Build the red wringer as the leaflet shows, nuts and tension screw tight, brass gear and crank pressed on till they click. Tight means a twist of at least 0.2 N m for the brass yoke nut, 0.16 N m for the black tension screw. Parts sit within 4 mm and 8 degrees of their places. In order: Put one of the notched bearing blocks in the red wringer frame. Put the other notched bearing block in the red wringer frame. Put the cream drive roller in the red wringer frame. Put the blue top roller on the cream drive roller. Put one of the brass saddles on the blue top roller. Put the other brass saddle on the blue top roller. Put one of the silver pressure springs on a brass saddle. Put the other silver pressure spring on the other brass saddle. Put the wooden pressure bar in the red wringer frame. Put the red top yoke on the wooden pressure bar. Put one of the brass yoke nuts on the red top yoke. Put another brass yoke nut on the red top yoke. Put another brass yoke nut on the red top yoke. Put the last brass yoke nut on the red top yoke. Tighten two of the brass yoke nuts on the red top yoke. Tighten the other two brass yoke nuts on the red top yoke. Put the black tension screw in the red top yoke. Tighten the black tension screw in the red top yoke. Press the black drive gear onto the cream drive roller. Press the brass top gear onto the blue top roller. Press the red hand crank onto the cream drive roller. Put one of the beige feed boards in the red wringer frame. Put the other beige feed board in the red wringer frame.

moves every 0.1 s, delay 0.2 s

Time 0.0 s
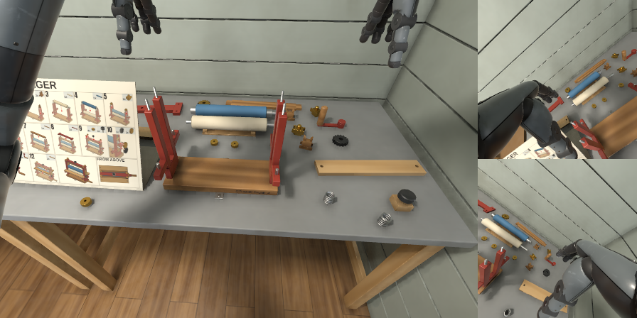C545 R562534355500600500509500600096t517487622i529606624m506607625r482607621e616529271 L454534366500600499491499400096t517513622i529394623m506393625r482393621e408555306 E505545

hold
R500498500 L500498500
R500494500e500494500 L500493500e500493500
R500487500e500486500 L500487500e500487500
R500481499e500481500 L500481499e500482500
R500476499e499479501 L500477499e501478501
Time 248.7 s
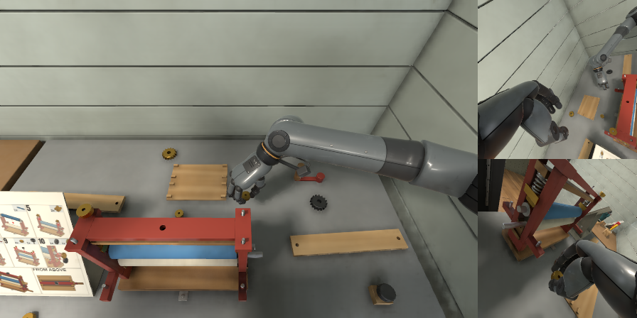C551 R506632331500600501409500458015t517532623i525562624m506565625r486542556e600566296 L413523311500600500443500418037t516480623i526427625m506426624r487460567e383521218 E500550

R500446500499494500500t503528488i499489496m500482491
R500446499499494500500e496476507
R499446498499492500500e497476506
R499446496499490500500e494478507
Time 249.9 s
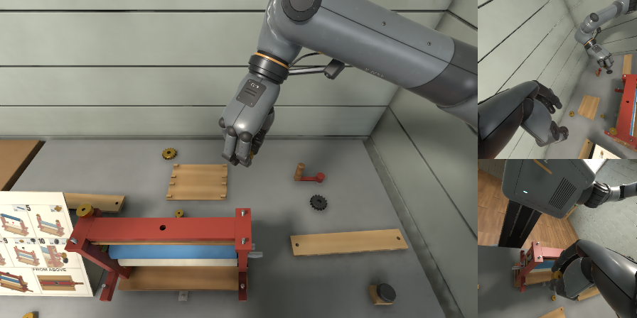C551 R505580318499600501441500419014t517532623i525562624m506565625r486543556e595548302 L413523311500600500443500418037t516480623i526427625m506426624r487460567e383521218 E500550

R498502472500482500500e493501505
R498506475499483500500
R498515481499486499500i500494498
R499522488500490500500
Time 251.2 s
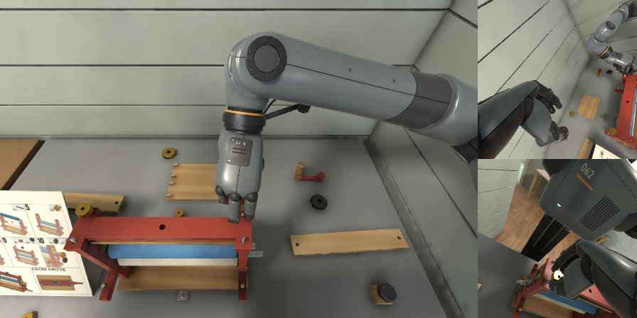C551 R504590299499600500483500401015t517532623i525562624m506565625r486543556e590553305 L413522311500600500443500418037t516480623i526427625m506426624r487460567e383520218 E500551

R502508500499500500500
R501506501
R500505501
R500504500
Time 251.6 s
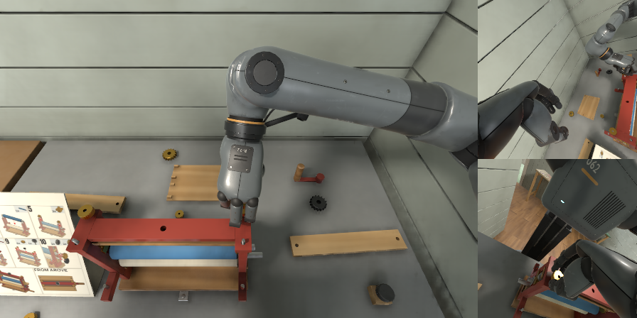C551 R504595300499600499483499401015t517532623i525562624m506565625r486543556e590555305 L413524311500600500443500418037t516480623i526427625m506426624r487460567e383521217 E500550

R500504499
R500504499
R500503500
hold
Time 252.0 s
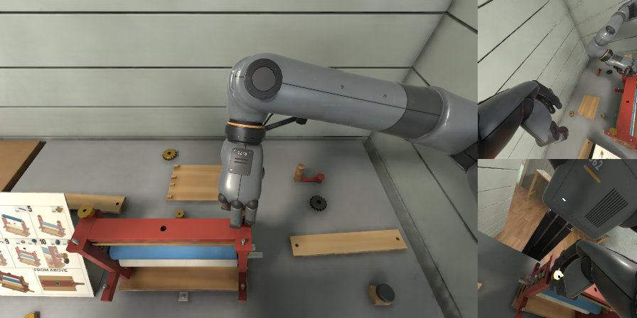C551 R504597300499600499483499401015t517532623i525562624m506565625r486543556e590556305 L413524311500600500443500418037t516480623i526427625m506426624r487460567e383521217 E500550

Rm500485493
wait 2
R500501500
R500502500501501499500
R500502500501508499500
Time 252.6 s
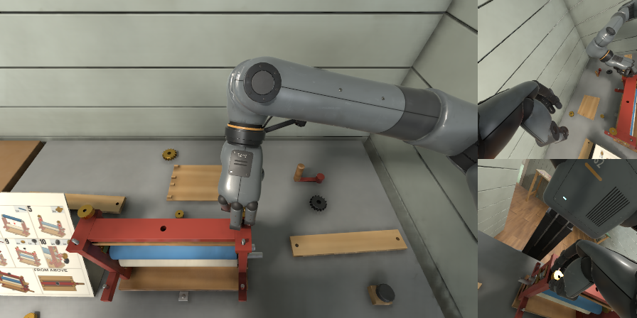C551 R504597300499600499483499401015t517532623i525562624m506565625r486543556e590557305 L413524311500600500443500418037t516480623i526427625m506426624r487460567e383521217 E500550

R500500499500516500500
R501500499500525500500t502521492m500484493
R501500499500533500500t502520493i500495499m500485494
R501499499500536500500t502521492m500484493e529492479
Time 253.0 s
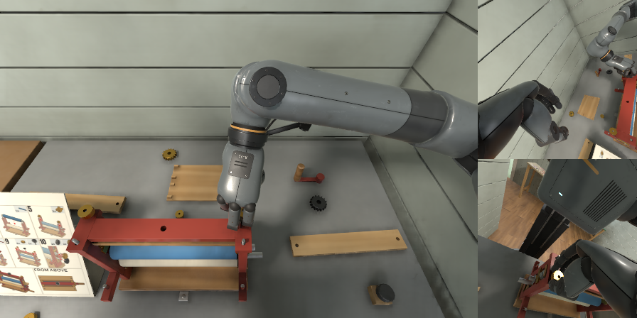C551 R504598300500600500471500404015t517532623i525562624m506565624r486543556e593557303 L413524311501600500443500418037t516480623i526427625m506426624r487460567e383521218 E500550

R501499499500535500500t502524491i500493498m500483492
R501499499500529501500t503527489i500491497m500481491
R501499500500521501500t502522492i500493498m500485494
R501499500500511500500t501507498i500498499m500495498
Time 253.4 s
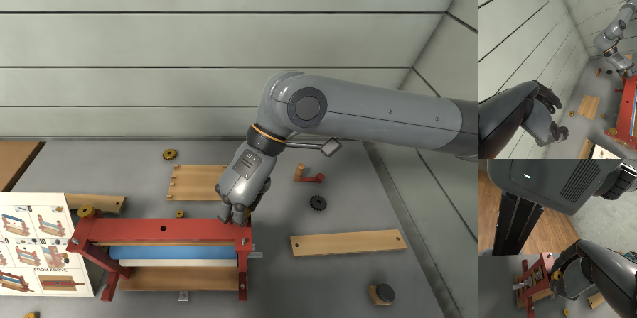C551 R504598299500600500428500431015t516532623i525562625m506565624r486543556e605554295 L413524311501600500443500418037t516480623i526427625m506426624r487460567e383521218 E500550

Rt500499500i500501500m500501500
Rt500498500i500502500
Rt500498500i500502500m500501500
Rt500498500i500502500m500501500
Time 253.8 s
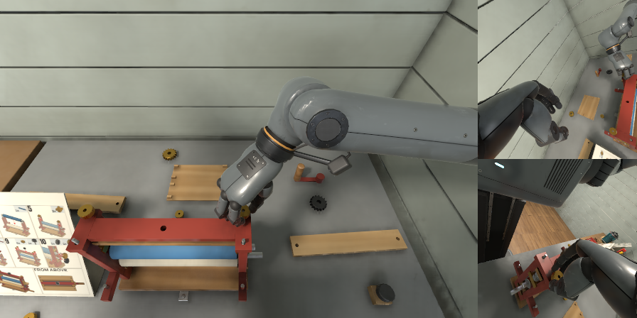C551 R504598299500600500415500447017t516531623i525563624m506566625r486543556e609553291 L413524311501600500443500418037t516480623i526427625m506426624r487460567e383521218 E500550

Rt500494500i501506500m500505499r500499502
Rt501491500i501509500m500508499r500499505
Rm500508499r500499505
Rm500503500r500499505
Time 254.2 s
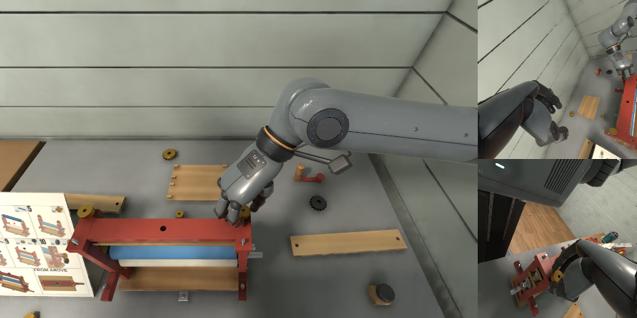C551 R504598299500600500415500447025t516527623i525568625m506570624r486543557e609553291 L413524311500600500443500418037t516480623i526427625m506426624r487460567e383521218 E500550

Ri500501500m500499500r500499505
Rt500499501r500499504
Rr500499504
hold
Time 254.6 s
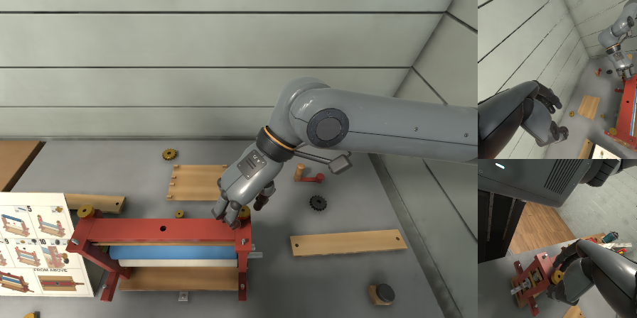C551 R504598299500600500416500447037t517521623i526574625m506575624r487541564e609553291 L413524311500600500443500418037t516480623i526427625m506426624r487460567e383521218 E500550

hold
R500494500 L503507501500502501500t500502500i500498500m500499500
R500487500 L506514503500505501500
R500482500e500488501 L508522505500507500500
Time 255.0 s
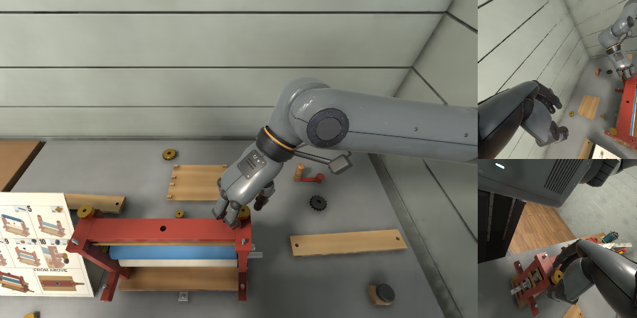C551 R504597299500600500416500446037t517520624i526574625m506574624r487540567e609552291 L414525311500600500442500419037t516480623i526427625m506426624r487460567e383521217 E500550

R500479500 L511529506500510500500
R500481500 L514537508500512500500
R500486500 L516543509500514500500
R500493501 L517545510500516500500
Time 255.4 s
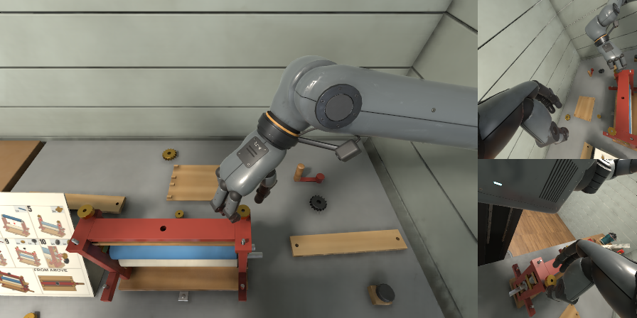C551 R504589299500600500416500447037t517520624i526574625m506574624r487540567e608549291 L418535313500600500432500426040t516481623i526425625m506425624r487460567e383521217 E500550

R500498501 L518546511501516500500
L518547511501515500500
L518547510500515500500
L518546510500516500500
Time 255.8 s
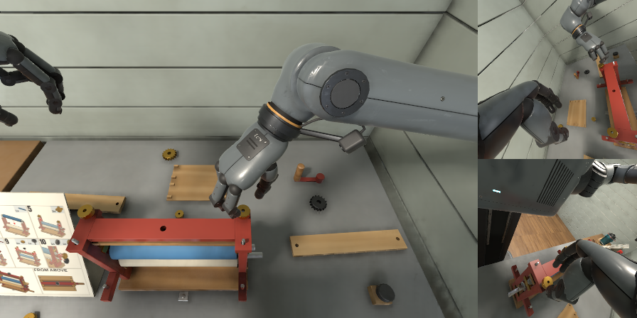C551 R504587299500600500416500446037t517520624i526574625m506574624r487540567e608547291 L425556318500600500417500444040t516481623i526425625m506425624r487460567e381521221 E500550

L517546510500516500500
L518547510500516500500
L518547510501515500500
L518546510501515500500
